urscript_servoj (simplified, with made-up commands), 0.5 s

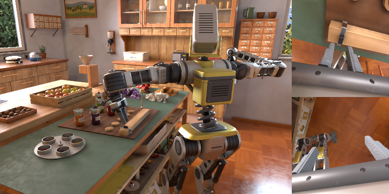R joints 7 87 12 128 -80 107 -140, 295 -360 228, 0 0 -100, 0 -100 0, 110. L joints 88 121 -107 129 98 -85 60, 142 402 83, -22 -30 -93, 82 -57 -1, 28. Torso joints 404. Base. Camera -998 619 555, 92 -27 -28, -28 -96 1
right: servoj([0.1304, 1.5254, 0.2048, 2.2372, -1.3947, 1.8612, -2.4508])
right: rq_move(0)
left: servoj([1.5363, 2.1175, -1.8706, 2.2432, 1.7150, -1.4913, 1.0492])
left: rq_move(189)
set_torso([0.404])
set_base([0.000, 0.000, 0.0000])

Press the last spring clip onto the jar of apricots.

left: servoj([1.5132, 2.0854, -1.9602, 2.2106, 1.6661, -1.3875, 1.0197])
left: rq_move(190)
set_base([0.000, 0.000, -0.0003])
